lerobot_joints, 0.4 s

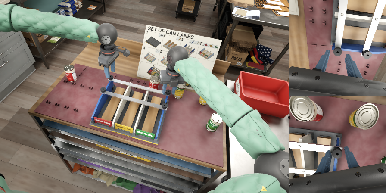R joints 107 38 -97 98 -76 92 -154, 799 -135 113, 0 0 -100, 55 -83 0, 36. L joints 126 41 -116 107 -65 82 156, 729 164 146, 0 0 -100, -99 -12 0, 42. Torso joints 527. Camera 190 -282 756, 60 27 -75, 48 -87 7
{"right_j1.pos": 107.0, "right_j2.pos": 37.8, "right_j3.pos": -96.9, "right_j4.pos": 97.6, "right_j5.pos": -76.5, "right_j6.pos": 91.7, "right_j7.pos": -154.3, "right_grip.pos": 33, "left_j1.pos": 125.8, "left_j2.pos": 40.6, "left_j3.pos": -115.8, "left_j4.pos": 107.3, "left_j5.pos": -65.4, "left_j6.pos": 81.8, "left_j7.pos": 155.6, "left_grip.pos": 38, "t1.pos": 527.2}

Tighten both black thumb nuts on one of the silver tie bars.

{"right_j1.pos": 106.8, "right_j2.pos": 37.8, "right_j3.pos": -96.5, "right_j4.pos": 97.6, "right_j5.pos": -76.6, "right_j6.pos": 92.0, "right_j7.pos": -158.0, "right_grip.pos": 33, "left_j1.pos": 125.6, "left_j2.pos": 40.6, "left_j3.pos": -116.6, "left_j4.pos": 107.7, "left_j5.pos": -65.7, "left_j6.pos": 80.8, "left_j7.pos": 160.5, "left_grip.pos": 38, "t1.pos": 527.2}
